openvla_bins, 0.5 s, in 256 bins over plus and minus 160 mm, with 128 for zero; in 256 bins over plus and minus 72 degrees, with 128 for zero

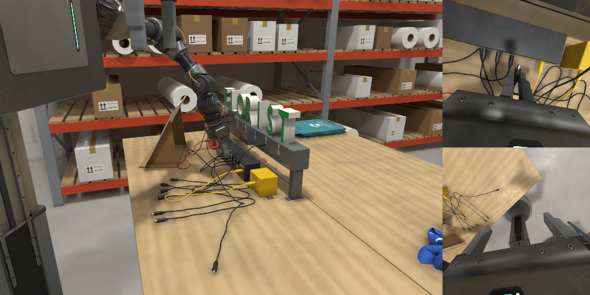R -101 -165 484, 1 95 32, -20 31 -93, 110. L 17 15 1291, 31 86 39, 32 29 -90, 11. Base. Camera 530, -1 -95 -32

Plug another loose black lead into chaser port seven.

128 128 128 128 128 128 255 140 164 131 122 122 147 1 128 128 128
